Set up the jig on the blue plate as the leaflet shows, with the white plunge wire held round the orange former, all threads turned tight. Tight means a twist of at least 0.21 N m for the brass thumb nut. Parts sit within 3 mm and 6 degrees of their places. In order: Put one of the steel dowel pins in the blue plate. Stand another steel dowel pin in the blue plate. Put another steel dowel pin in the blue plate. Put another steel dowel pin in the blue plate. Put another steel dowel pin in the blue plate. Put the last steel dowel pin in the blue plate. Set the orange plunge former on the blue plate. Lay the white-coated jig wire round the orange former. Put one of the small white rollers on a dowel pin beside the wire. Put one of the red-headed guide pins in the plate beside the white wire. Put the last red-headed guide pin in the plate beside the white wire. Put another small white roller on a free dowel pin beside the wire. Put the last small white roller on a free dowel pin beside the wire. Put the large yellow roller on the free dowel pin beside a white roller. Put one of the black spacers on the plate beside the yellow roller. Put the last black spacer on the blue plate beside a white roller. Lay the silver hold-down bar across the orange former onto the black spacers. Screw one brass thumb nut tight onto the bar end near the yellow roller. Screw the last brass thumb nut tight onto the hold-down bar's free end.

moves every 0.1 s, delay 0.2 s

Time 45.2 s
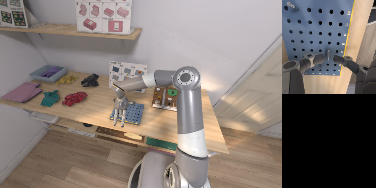C546 R465671361500600498479498402022t500476658i530625657m500521660r470625657e549561329

R500503500
R500503500
R500504500
R501504500
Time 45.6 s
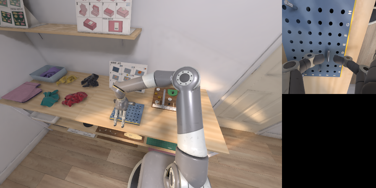C546 R465672361499600499479498402022t500476658i530625657m500521660r470625657e549561329

R501504500
R500503500
R500503499
R500503500
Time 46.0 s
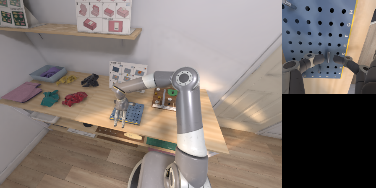C546 R465674361500600499479498402022t500476658i530625657m500521660r470625657e549562330

hold
R500500500
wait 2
R501503500
R501507499
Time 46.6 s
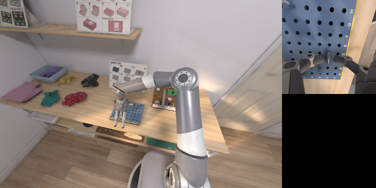C546 R465675361500600499479499402022t500476658i530625657m500521660r470625657e549562330

R501510499
R500511499
R500509500
R500506500t500501500m500499500
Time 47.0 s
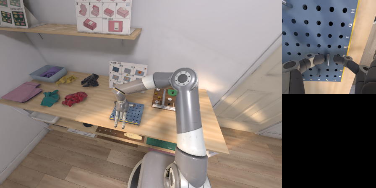C546 R466678361500600499479498402022t500476658i530625657m500521660r470625657e548564331

Rt500505500m500495500
R500501500
Rt500505500m500495500
Rt500504500m500495500
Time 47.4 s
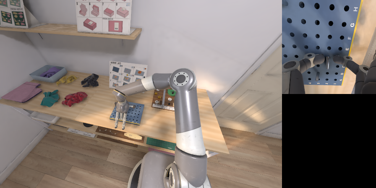C546 R465680361500600499479498402017t500478658i530625657m500519660r470625657e548565332

Rt500503500m500495500
Rt500503500m500495500
Rt500504500m500495500
Rt500504500m500495500
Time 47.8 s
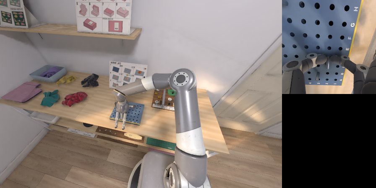C546 R465680361500600499479499402007t500482658i530625657m500513660r470625657e548565332

Rt500500499m500498499r500499501
Rt500501498i500496503m500496497r500495504
Ri500493506r500493506
Rt500503499i500493506m500495498r500493506
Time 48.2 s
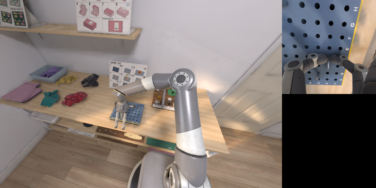C546 R465680361500600499479499402004t500484658i530624657m500511661r470624657e548565332

Ri500492506r500492506
Rt500503499i500493505r500493505
Ri500494504m500496498r500495504
Ri500494504r500494504
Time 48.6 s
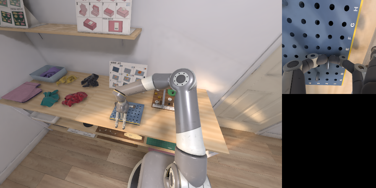C546 R465680361500600499479499402003t500484658i530615665m500510660r470615665e548565332

Ri500494504r500497502
Ri500495503r500500499
R501499500r500499500
R501497500i500498501r500497502
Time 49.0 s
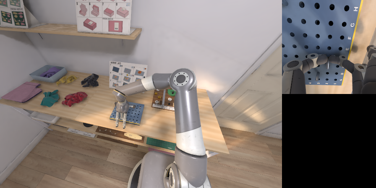C546 R465680361500600499479499402003t500484658i530607670m500510660r470609669e548565332

R500495500e501500500
R500492500r500497502e502499500
R500486500
R500479500
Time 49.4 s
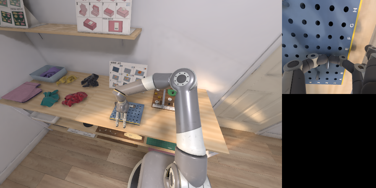C546 R466679361500600499479498402002t500484658i530605671m500509660r470607670e549564332

R500475500
R500474500
R500473500
R500473499
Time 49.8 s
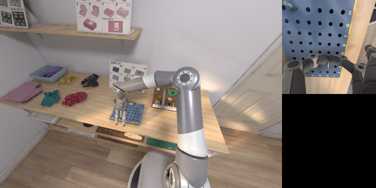C546 R466670361499600499479499402002t500484658i530605671m500510660r470606671e550559328

R500472500500501499500
R501472500500504499500e502490491
R503477502500510500500
R506485503500518500500
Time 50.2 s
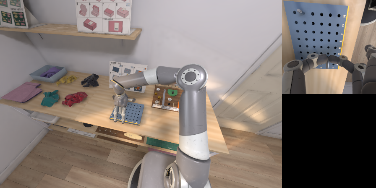C546 R466657361500600499478499402002t500484658i530605671m500510660r470606671e551554323

R507493503500523500500
R506498503500524500500
R507499503500524500500
R507500503500524500500
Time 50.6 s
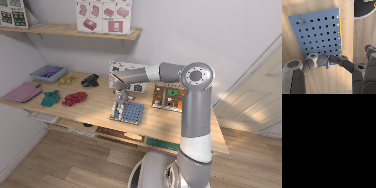C546 R468652362499600499447499415002t500484658i530605671m500510660r470606671e552550320

R507500503500524500500
R507500503500524500500
R508500503500524500500e502497497
R508500503500524500500
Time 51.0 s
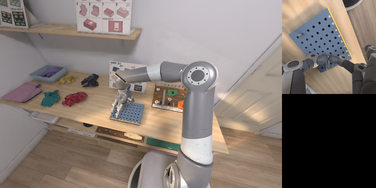C546 R471652363499600499423499437002t500484658i530605671m500510660r470606671e552548317

R505500503500517500500
R502499501500507500500
hold
hold
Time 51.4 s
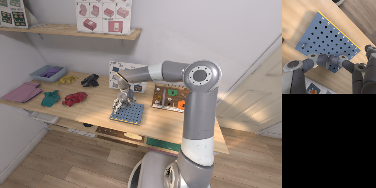C546 R474652364499600500407499463002t500484658i530605671m500510660r470606671e553547316

R500500500500501500500
R503500501500510500500
R506500502500520500500
R507500503500524500500
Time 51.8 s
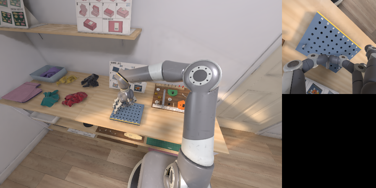C546 R474652365499600500405499469002t500484658i530605671m500510660r470606671e553546315

R506500503500524500500
R507500503500524499500
R507499503500524500500
R507499504500524500500e501497496
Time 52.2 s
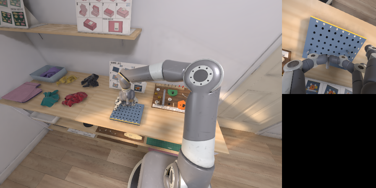C546 R477652366499600500400499501002t500484658i530605671m500510660r470606671e551544313

R508500503500524500500e501498497
R507500503500524500500
R507500503500524500500
R507500503500524500500
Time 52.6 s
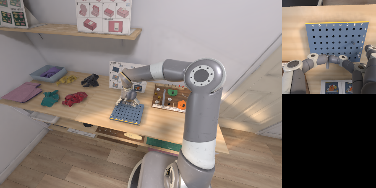C546 R480652367499600500409499542002t500484658i530605671m500510660r470606671e551543311

R507500503500524500500
R507499503500524500500
R507499503500524500500
R507500503500523500500
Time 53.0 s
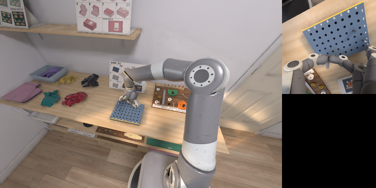C546 R483652369499600500428500569002t500484658i530605671m500510660r470606671e550541309

R507500503500523500500
R507500503499524500500
R507500503499523502500e503499498
R506501502498518508500e516500498
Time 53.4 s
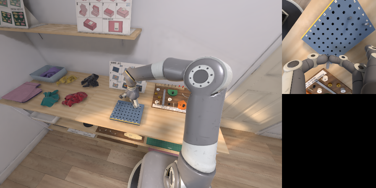C546 R486652370499600500458500591002t500484658i530605671m500510660r470606671e549539307

R506503501496512515500e528502498
R506505501495506521500
R504505501495502524500
R503505501496500525500
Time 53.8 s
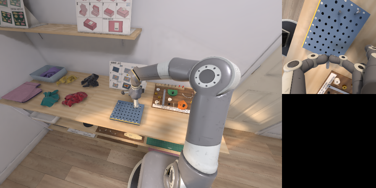C546 R488653371484599497482500598002t500484658i530605671m500510660r470606671e559540306

R503505501496500525500
R503506501496500525500
R503506501496499526500
R503506500496499526500
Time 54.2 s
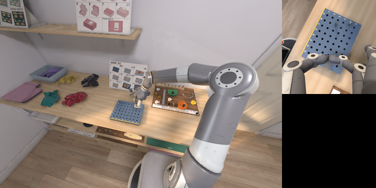C546 R489655371450586491483500599002t500484658i530605671m500510660r470606671e582551310

R503507500495500525500
R502506500495500525500e547561508
R501506500496500525500e536557506
R501507500496500525500e527554505
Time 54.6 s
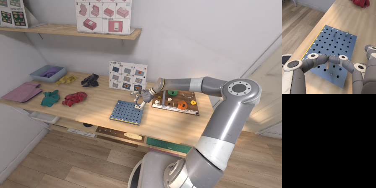C546 R489657371422561486482501598002t500484658i530605671m500510660r470606671e605575315

R501509500496500525500e520555506
R501512501496500522500e517557504
R501514500496500518500e513558503
R500516500498500511500e507542502
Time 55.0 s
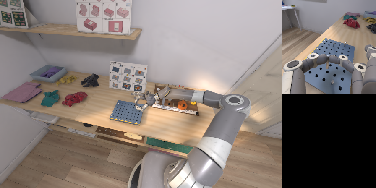C546 R489660371405527483482500598002t500484658i530605671m500510660r470606671e614599317

R500518500e502521501
R499518499e499512502
R500516500499501500500e499509502
R500510500e500506501
